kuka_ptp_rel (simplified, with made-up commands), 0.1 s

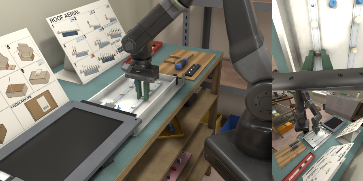R joints -47 31 103 0 46 98, 382 251 22, 0 0 -100, 77 63 0, 17. Torso joints 354. Base. Camera -507 599 549, 83 -30 -47, -36 -93 -4

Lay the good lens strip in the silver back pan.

GRIP(32.1)
